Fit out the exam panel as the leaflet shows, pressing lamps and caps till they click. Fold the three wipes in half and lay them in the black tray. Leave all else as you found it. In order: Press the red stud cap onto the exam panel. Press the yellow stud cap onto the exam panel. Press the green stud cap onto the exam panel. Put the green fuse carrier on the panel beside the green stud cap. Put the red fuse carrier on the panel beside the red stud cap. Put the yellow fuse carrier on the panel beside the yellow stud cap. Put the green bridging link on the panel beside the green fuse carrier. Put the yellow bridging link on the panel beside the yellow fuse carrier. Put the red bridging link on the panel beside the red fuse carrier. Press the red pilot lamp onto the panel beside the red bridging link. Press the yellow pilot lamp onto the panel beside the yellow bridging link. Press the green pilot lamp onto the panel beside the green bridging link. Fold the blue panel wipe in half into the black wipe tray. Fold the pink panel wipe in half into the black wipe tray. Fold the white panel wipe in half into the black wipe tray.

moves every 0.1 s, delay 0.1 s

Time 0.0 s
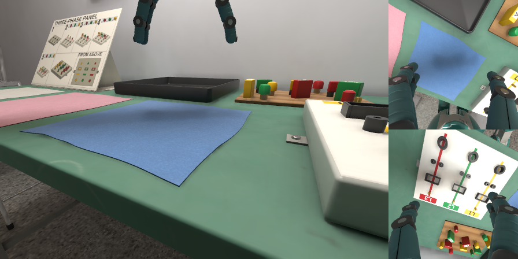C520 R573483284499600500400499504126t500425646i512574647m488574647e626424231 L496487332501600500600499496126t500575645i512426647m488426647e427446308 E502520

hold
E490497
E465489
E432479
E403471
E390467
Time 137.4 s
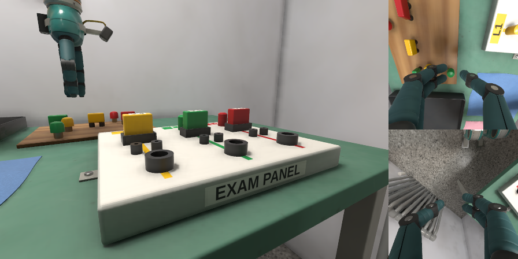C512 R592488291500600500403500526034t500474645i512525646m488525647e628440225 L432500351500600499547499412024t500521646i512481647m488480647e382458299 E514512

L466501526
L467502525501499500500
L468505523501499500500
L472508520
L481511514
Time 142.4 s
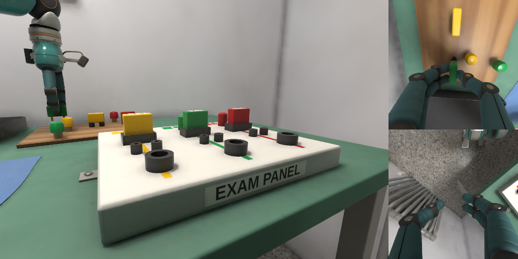C512 R592488291500600500403500526034t500474645i512525646m488525647e628440225 L412511367500600500550500414008t500513645i512487647m488487647e381462300 E514512

L500499500
L500497500
L500491500
L501486500
L501479499
L503474498e503491501
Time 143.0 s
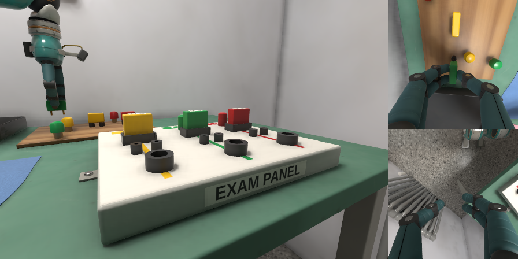C512 R592488291500600500403500526034t500474645i512525646m488525647e628440225 L412505367500600500550500414008t500513645i512487647m488487647e382461300 E514512

L507476496500496499500e502491500
L512482494500491499500
L514490493500486500500
L515496492500482501500
L517499491500481500500
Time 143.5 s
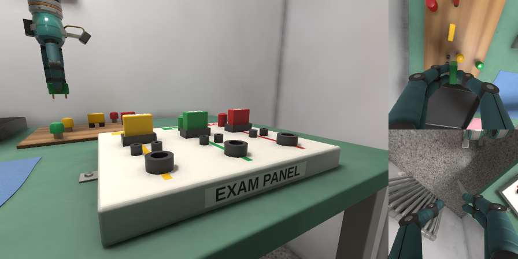C512 R592488291500600500403500526034t500474645i512525646m488525647e628440225 L418497364500600500566500425008t500513645i512487647m488487647e383459301 E514512

L520499490500481500500
L520499489500481500500
L520499489500481500500
L520500489500481499500
L521500489500481499500
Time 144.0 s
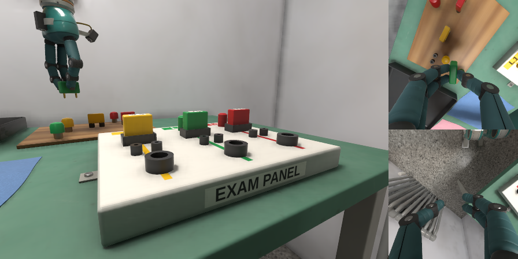C512 R592488291500600500403500526034t500474645i512525646m488525647e628440225 L429496358500600500588500453008t500513645i512487647m488487647e384459301 E514512

L521499489500480500500
L520499489500480500500
L520500489500481500500
L520500490499481500500
L520499490499481500500e506497505
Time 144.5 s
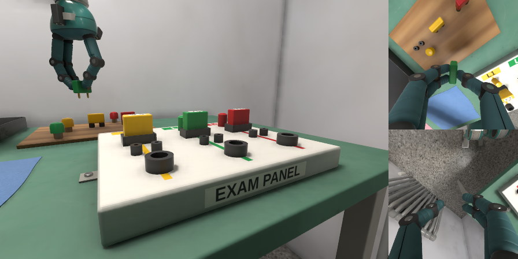C512 R592488291500600500403500526034t500474645i512525646m488525647e628440225 L440496351500600500599500488008t500513645i512487647m488487647e386459304 E514512

L521499489500481500500
L520499489500480500500
L520500489500480499500
L520500489500481499500
L520499489500481500500
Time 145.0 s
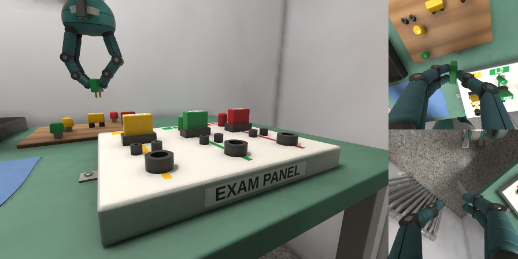C512 R592488291500600500403500526034t500474645i512525646m488525647e628440225 L451495345501600500597499525008t500513645i512487647m488487647e390458307 E514512

L520500489500481500500
L520500490500481500500
L520500490500481500500
L521500489500480500500
L521500489500480500500
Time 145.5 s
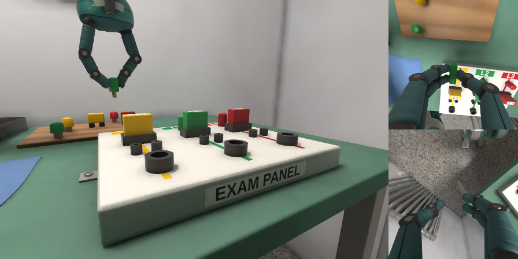C512 R592488291500600500403500526034t500474645i512525646m488525647e628440225 L461495340500600501584500555008t500513645i512487647m488487647e394458311 E514512

L520500489500481500500t500485493i500514494m500514494
L520501489499481500500
L520501489500481499500
L520500490500481499500
L520500489500480500500e515495507
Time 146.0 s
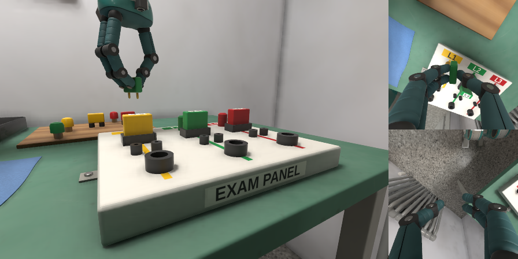C512 R592488291500600500403500526034t500474645i512525646m488525647e628440225 L473496333501600500556499583008t500513645i512488646m488488646e403458316 E514512

L521500489500480500500
L521501489500481500500
L520501489500481500500
L520501490500481500500
L520500490500481500500
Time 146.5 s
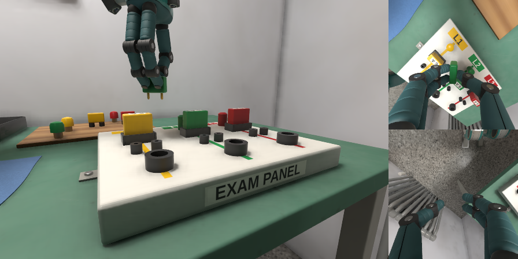C512 R592488291500600500403500526034t500474645i512525646m488525647e628440225 L485496327500600501522499597008t500513645i512488646m488488646e412456320 E514512

L520500489500481500500
L520500489500480499500
L520501489500480499500
L519501490500481500500
L518501491500481500500
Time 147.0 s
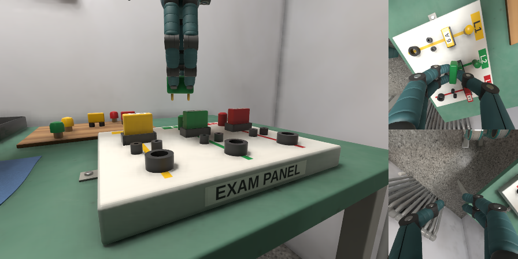C512 R592488291500600500403500526034t500474645i512525646m488525647e628440225 L495496321500600501486499599008t500513645i512488646m488488646e422455323 E514512

L516502492500482500500
L514505493500483499500
L513512493500487499500
L513518492499492500500
L511518494499494500500
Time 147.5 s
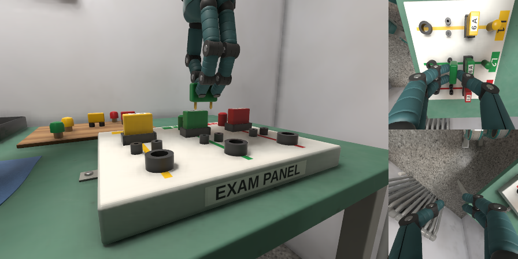C512 R592488291500600500403500526034t500474645i512525646m488525647e628440225 L503501317500600500460500592008t500513645i512488646m488488646e430456324 E514512

L506514497500496500500e505503501
L502508499500498500500
L501503500
hold
hold
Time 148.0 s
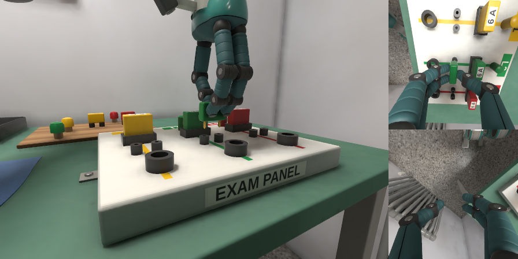C512 R592488291500600500403500526034t500474645i512525646m488525647e628440225 L505505316500600500456500590008t500513645i512488646m488488646e432457325 E514512

L500500500
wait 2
L500501500
L500502500500499500500
L499503501
L499504502501500499500
L499505501
L500505500
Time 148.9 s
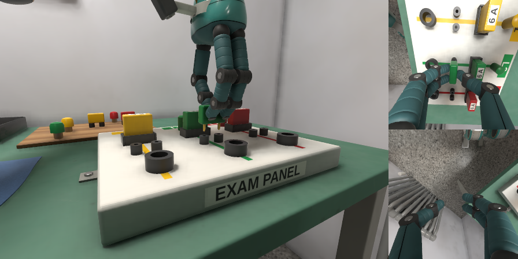C512 R592488291500600500403500526034t500474645i512525646m488525647e628440225 L505507316501600501455500589008t500513645i512488646m488488646e431458325 E514512

L500505500
L500505500
L500505500
L500506500
L500506500
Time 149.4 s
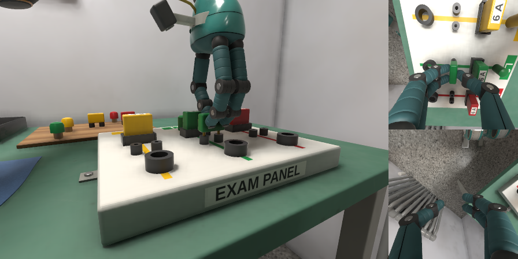C512 R592488291500600500403500526034t500474645i512525646m488525647e628440225 L505510316501600501455500590008t500513645i512488646m488488646e430460325 E514512

L500505500
L500503500
L500504500
hold
hold
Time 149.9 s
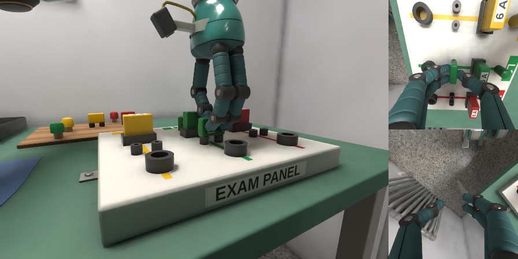C512 R592488291500600500403500526034t500474645i512525646m488525647e628440225 L505511316501600501455500590008t500513645i512488646m488488646e430461325 E514512

L500500500
hold
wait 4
L500502500t500480491i500516493m500516493
L500504500t500479490i500517492m500517492
L500506500
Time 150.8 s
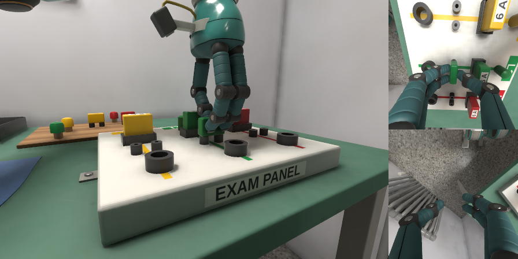C512 R592488291500600500403500526034t500474645i512525646m488525647e628440225 L505511316501600501455500590008t500513645i512488646m488488646e430461325 E514512

L500507500
L500507500
L500508500
hold
Lt500478489i500516493
hold
hold
L500500501500500500500
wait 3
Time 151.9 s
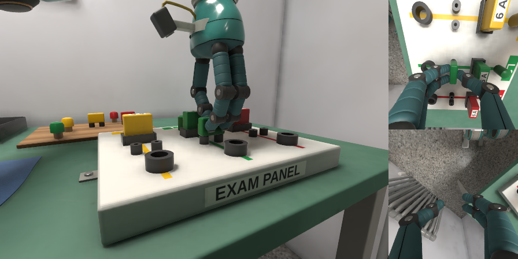C512 R592488291500600500403500526034t500474645i512525646m488525647e628440225 L505511317502600501455500590008t500513645i512488646m488488646e430461325 E514512

L500500500
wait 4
Lt500488495i500510497m500510497
Lt500499500i500501500m500501500
Lt500501500i500499500m500499500
Lt500502500i500498500m500498500
Lt500503499i500496499m500497499
Lm500497500
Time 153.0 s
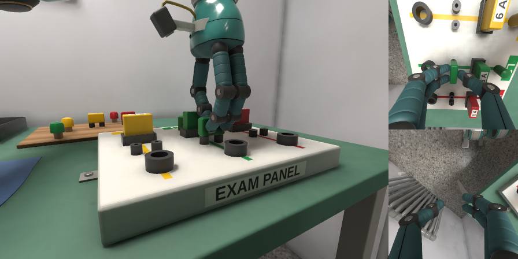C512 R592488291500600500403500526034t500474645i512525646m488525647e628440225 L505511317502600501455500589013t500516645i512486646m488486646e430461325 E514512

Lt500503500i500497500m500497500
Lm500497500
Li500498501
Lt500501500m500498500
Lt500501500
Li500499500
Li500499500
hold
L500498500499500500500
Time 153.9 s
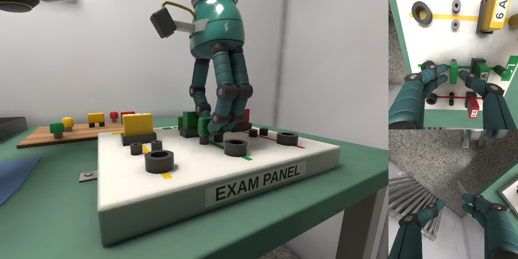C512 R592488291500600500403500526034t500474645i512525646m488525647e628440225 L505511316502600501455500589021t500520645i512481646m488481646e430461325 E514512

L500495500
L500489500499499501500
L498483502
L494478505499500501500
L486479511
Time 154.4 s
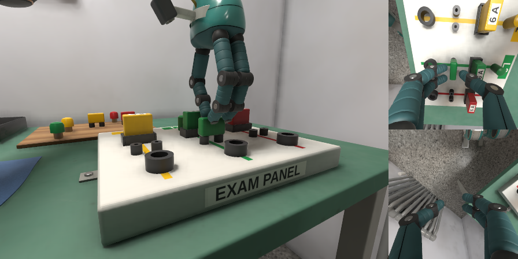C512 R592488291500600500403500526034t500474645i512525646m488525647e628440225 L504505317501600500455501589021t500520645i512481646m488481646e430457324 E514512

L476486519
L469493525500499501500
L466498527
L466499527500499500500
L466499527
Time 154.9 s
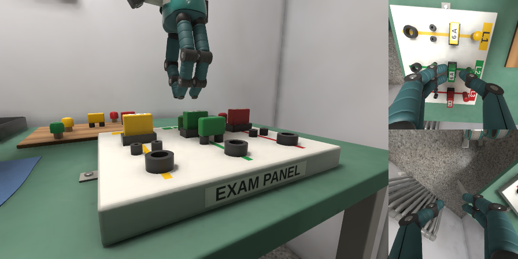C512 R592488291500600500403500526034t500474645i512525646m488525647e628440225 L492500327500600499454501589021t500520645i512481646m488481646e419456322 E514512

L466499527
L466499527500499500500
L466500527
L466500527
L466500527501499501500
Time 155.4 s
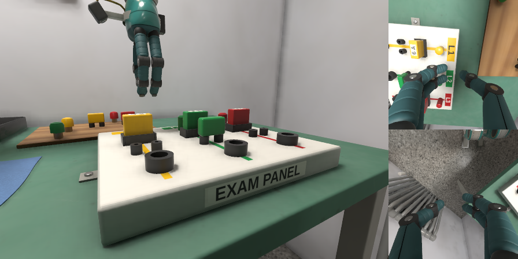C512 R592488291500600500403500526034t500474645i512525646m488525647e628440225 L471499344500600499453501588021t500520645i512481646m488481646e403457316 E514512

L467500527e486497491
L467501527500499500500
L466501527500499500500
L466502527
L466501527
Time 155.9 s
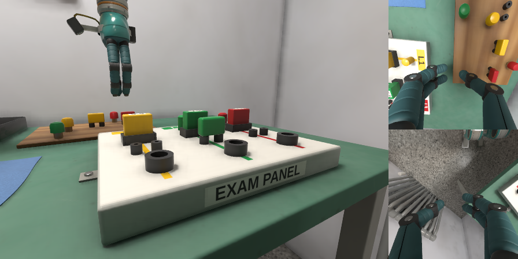C512 R592488291500600500403500526034t500474645i512525646m488525647e628440225 L452500359500600499451501587021t500520645i512481646m488481646e397457312 E514512

L467501526500499500500
L467502526500498500500
L469505525
L473508521
L480511516501500501500
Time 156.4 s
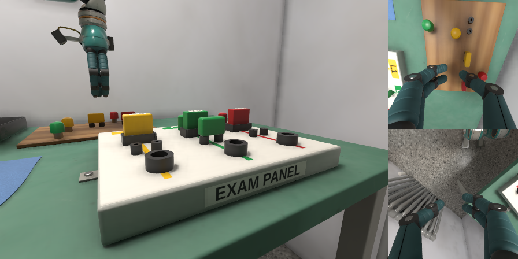C512 R592488291500600500403500526034t500474645i512525646m488525647e628440225 L435501374501600498450502586021t500520645i512481646m488481646e397459312 E514512

L489513509
L495512504
L498507502
L499503501
hold
